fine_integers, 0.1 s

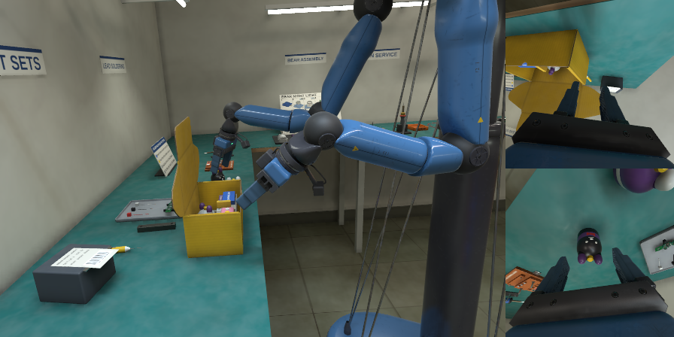R 598 -386 94, 31 -14 -94, 42 91 0, 81. L 494 196 177, 70 -25 -67, 34 94 0, 40. Base. Camera 489 912 449, -1 -96 -28, -100 3 -6
59761,-38622,9419,6085,27362,-1062,8089,49402,19600,17705,3991,22774,-1775,3964,0,0,0

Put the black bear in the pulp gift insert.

60336,-38900,7082,6104,27268,-1058,7489,49399,19589,17726,3995,22773,-1773,3964,18,5,-1
